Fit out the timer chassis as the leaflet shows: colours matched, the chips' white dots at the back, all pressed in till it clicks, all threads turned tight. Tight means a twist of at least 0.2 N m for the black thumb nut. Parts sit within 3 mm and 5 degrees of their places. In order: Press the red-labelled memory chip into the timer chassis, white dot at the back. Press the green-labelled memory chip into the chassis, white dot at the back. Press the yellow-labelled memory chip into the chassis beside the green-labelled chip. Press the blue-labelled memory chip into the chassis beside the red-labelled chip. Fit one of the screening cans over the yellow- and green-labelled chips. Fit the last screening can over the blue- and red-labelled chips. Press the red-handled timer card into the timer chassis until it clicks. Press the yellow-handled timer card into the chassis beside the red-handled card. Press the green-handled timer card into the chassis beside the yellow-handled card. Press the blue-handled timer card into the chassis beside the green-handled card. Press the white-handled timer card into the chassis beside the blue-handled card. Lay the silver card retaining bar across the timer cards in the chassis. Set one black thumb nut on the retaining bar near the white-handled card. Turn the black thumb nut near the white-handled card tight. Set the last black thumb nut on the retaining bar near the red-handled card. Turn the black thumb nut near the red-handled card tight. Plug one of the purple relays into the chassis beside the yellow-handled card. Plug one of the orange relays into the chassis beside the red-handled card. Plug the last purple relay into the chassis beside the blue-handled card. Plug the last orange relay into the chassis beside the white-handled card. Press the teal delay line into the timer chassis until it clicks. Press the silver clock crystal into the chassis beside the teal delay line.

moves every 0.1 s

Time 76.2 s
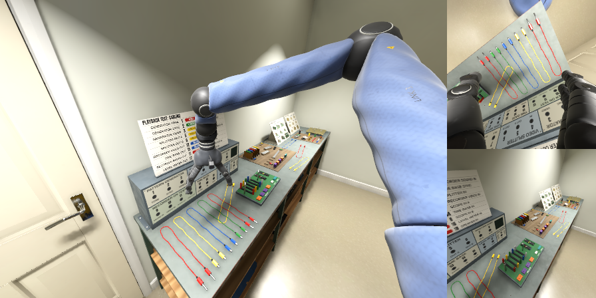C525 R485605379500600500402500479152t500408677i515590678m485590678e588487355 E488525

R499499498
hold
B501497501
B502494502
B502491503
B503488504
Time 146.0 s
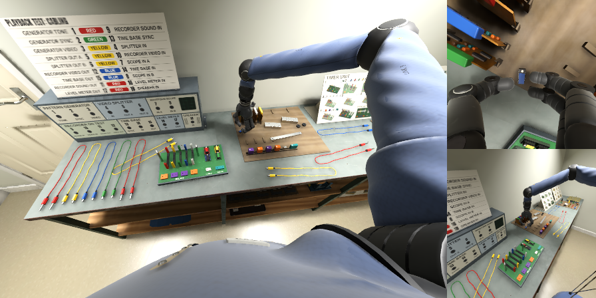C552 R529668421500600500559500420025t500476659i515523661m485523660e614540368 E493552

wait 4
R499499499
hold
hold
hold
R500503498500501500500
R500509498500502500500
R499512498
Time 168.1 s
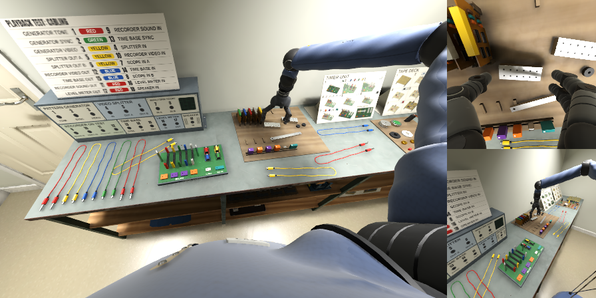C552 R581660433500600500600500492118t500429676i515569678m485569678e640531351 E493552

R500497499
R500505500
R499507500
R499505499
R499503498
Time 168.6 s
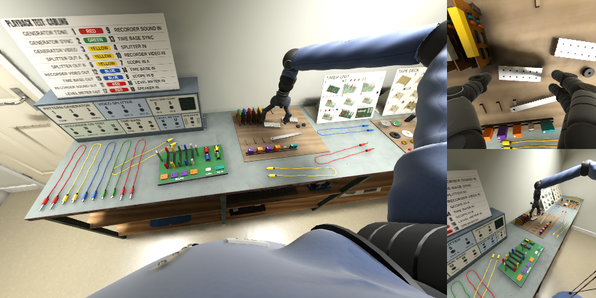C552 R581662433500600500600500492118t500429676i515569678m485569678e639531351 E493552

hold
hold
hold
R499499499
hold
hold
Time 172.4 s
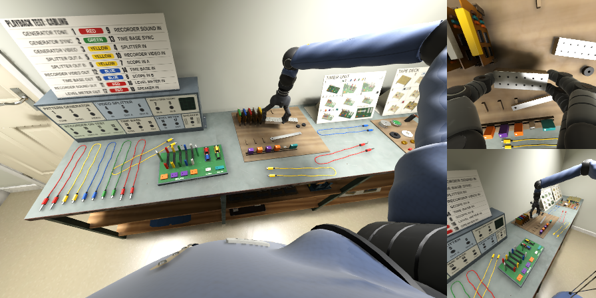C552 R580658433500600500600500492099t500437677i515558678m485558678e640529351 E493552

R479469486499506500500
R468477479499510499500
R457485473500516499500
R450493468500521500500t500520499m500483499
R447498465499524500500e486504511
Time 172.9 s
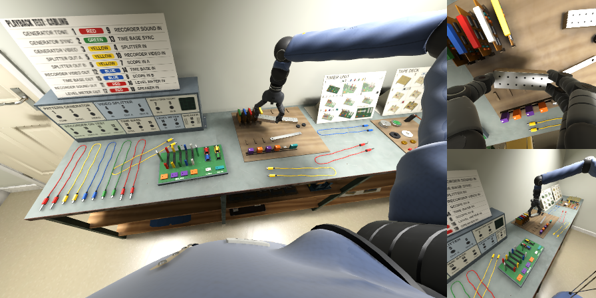C552 R563648422500600501595500469099t500437676i515558678m485558678e638526351 E493552

R446499465499525500500i500484499e483504513
R446499466500525500500m500484500e481505514
R446499465500525501500e478506515
R447499466499524501500e471495516
R446499466499525501500e466491517
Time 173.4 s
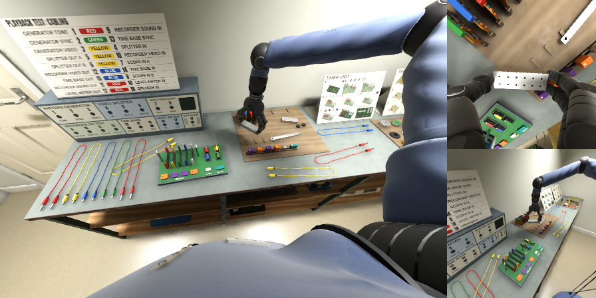C552 R535648404500600500572500431099t500437676i515558678m485558678e626526359 E493552

R446499466500525500500e466495517
R447500465500525500500e468503517
R448500466500524500500e468507517
R450500467499523501500e464505516
R453502469499520501500e460491513
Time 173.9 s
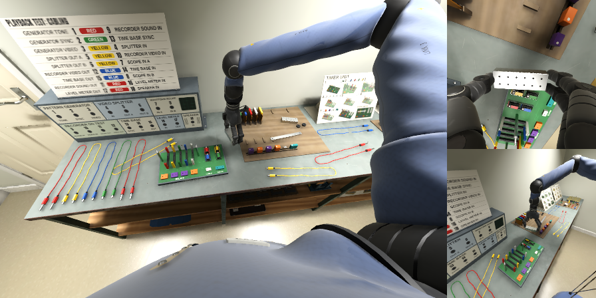C552 R509649387500600500536500407099t500437676i515558678m485558678e607524368 E493552

R458504472500516500500e461492512
R465508477500511500500e468503511
R473513482500506500500e477513510
R484516489e486514507
R491517494500501501500e493513504
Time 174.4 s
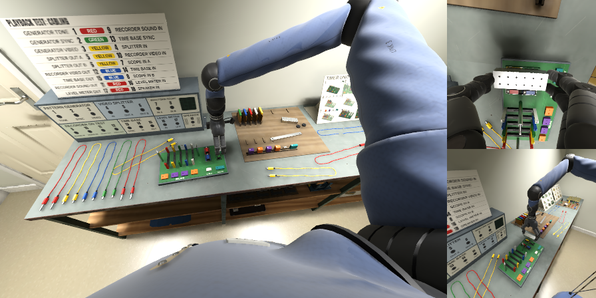C552 R493654377501600500519500402099t500437676i515558678m485558678e591525374 E493552

R496513497e498510502
R498509498e500511502
R499504499e501507501
R499502499
hold
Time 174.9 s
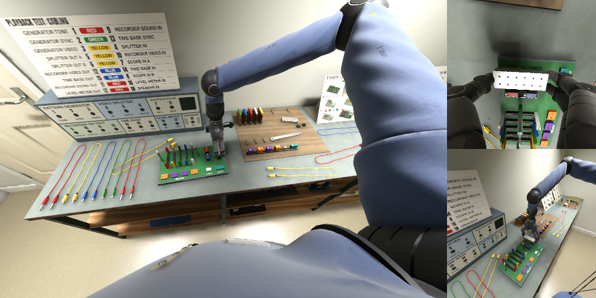C552 R492659376500600500518500402099t500437676i515558678m485558678e590528375 E493552

hold
R500499499
hold
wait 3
R499501497
R500503496500499500500
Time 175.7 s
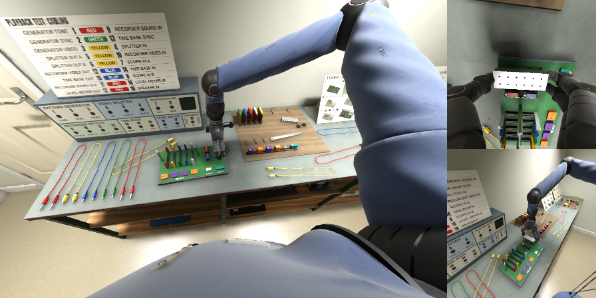C552 R492660376500600500518500402099t500437676i515558678m485558678e590528375 E493552

R500505496
R500505498
R500504498
R500504499
R499505499
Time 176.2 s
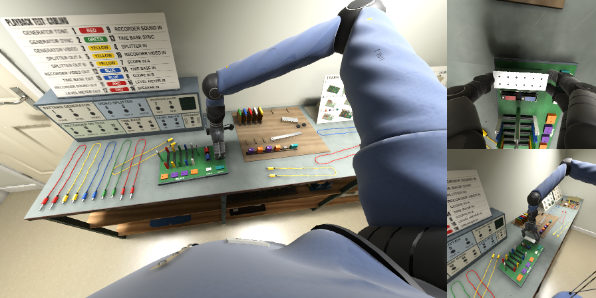C552 R492663375500600500519500402099t500437676i515558678m485558678e590531375 E493552

R499506499
R499507499
R499507499
R499507499
R499506499500500500500
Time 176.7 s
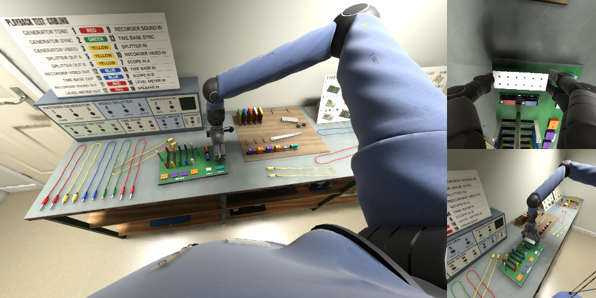C552 R492667375500600500519500402099t500437676i515558678m485558678e589534376 E493552

R500505499
R500508499
R500510499
R500511499
R500510499t500519500
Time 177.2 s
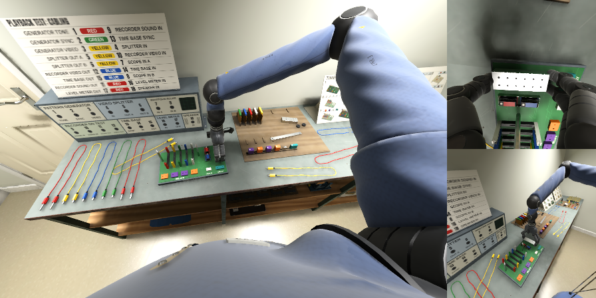C552 R492668376499600500519500402099t500437676i515558677m485558678e589535376 E493552

R500511499t500518500i500485500
Rm500485500
Rt500517500i500486500
Rm500486500
Rt500516500
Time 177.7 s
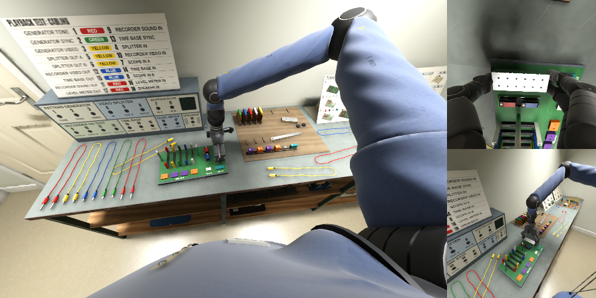C552 R492668376500600498519498402099t500437676i515558677m485559677e589535377 E493552

Rt500515501i500487501
Rm500487501
R501511498t500514501
R501512498i500488501
R501513498t500515501
R501514498
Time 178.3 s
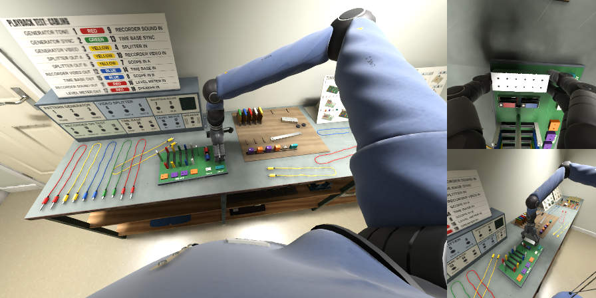C552 R492668376500600497519497402100t500436676i515558677m485558677e589536377 E493552

hold
hold
hold
R502515498
R502516499
R502517499
R502518498
R502518498
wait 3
R503514499
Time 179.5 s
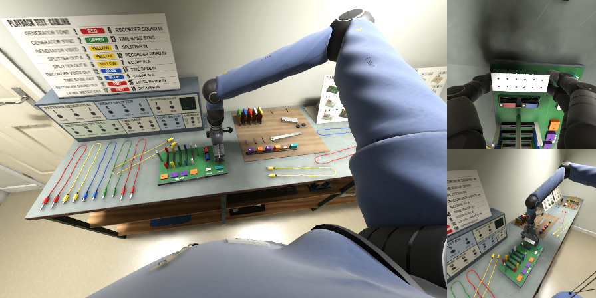C552 R491669376500600497519497402100t500436676i515558677m485559677e589536377 E493552

R503509499t500516500i500487501m500486501e501502500
R503504498
R502499498t500517500i500486500
R502498498m500485500
R501497498i500486500
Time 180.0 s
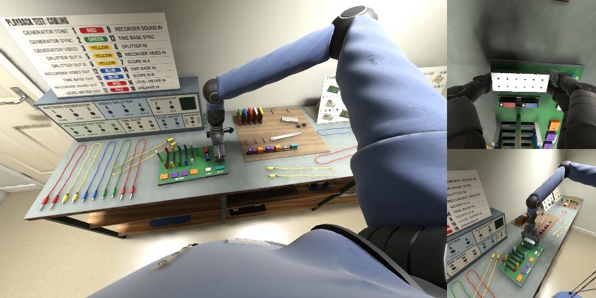C552 R492668375500600498519498402099t500436676i515558677m485558678e589535376 E493552

R501497499t500518500
R501497499
hold
Rt500517500m500487500
hold
hold
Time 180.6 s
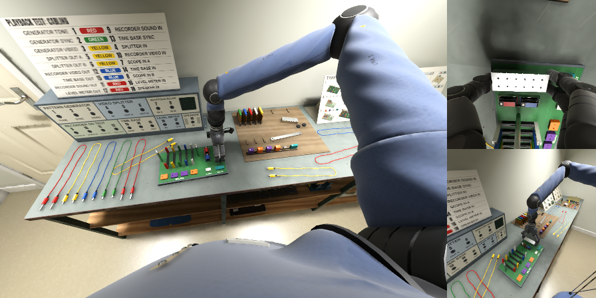C552 R492668375499600500518500402099t500436676i515558677m485558678e590534376 E493552

R500494500
R500490500
R500489499
R499491499t500516500i500488500
R499494499
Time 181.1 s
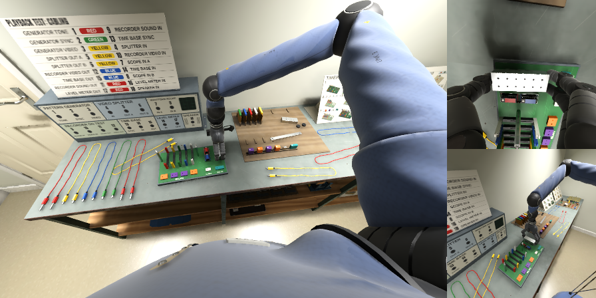C552 R492664375500600500519500402099t500436676i515558677m485558678e590532375 E493552

R499496499
hold
hold
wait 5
R499499499499500500500
R498500499497500499500
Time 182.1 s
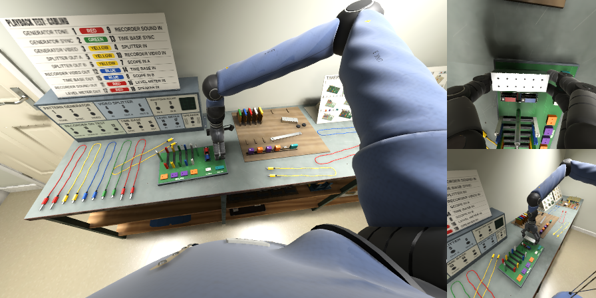C552 R492663375500600499519499402099t500436676i515558677m485558678e590532375 E493552

R497501499
R497501499498500499500
R499501499
R500502499
R500504499
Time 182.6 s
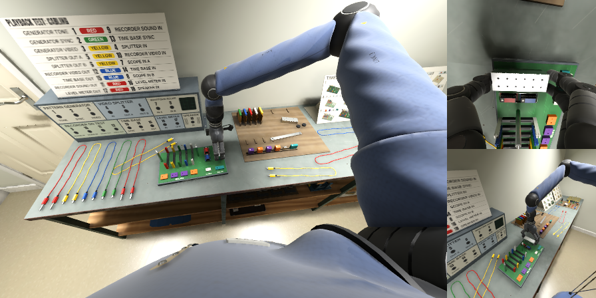C552 R492665375501600496519496402099t500436676i515558677m485558678e589533376 E493552

R499506499
R499507499
R499507499
R499506499
R499506499
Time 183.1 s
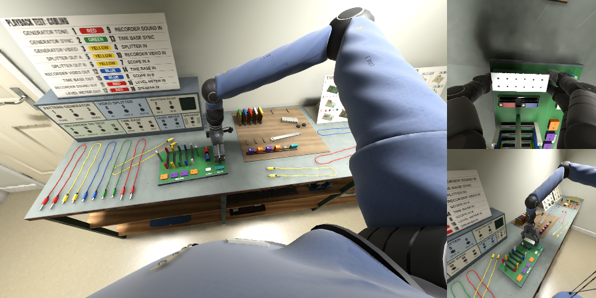C552 R492668375501600496519496402099t500436676i515558677m485558678e588535376 E493552

R500507498
R500509498
R500512499e499507501
R500514499
R500516499t500515501
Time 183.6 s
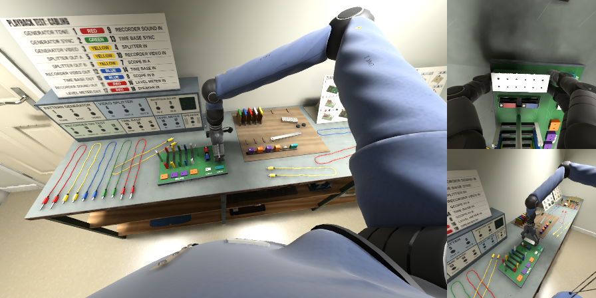C552 R491668376500600496519496402100t500437676i515559677m485559677e588535377 E493552

R501517498t500515501i500486501
Rt500516501
Rt500517501i500485501m500484501
Ri500484501
Rt500518501
Ri500483500m500483500
R502515498t500519500
R502508498
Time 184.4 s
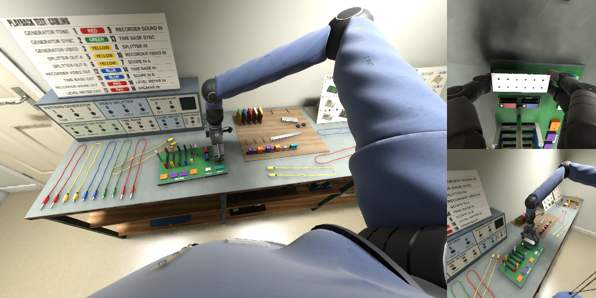C552 R491668376500600496519496402100t500437676i515559677m485559677e588535377 E493552

R502500498500501500500
R502492498
R501486498
R500486498t500517500i500485500m500485500
R499492498i500487500m500486500
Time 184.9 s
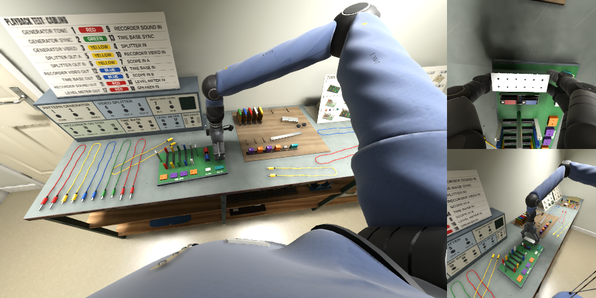C552 R492665375500600496518496402099t500436676i515558677m485558677e589533375 E493552

Rt500516501m500487501
Rt500515501i500488501m500488501
hold
Rt500518500i500487500m500487500
Rt500522499i500485499m500484499
Rt500524499i500483499m500483499
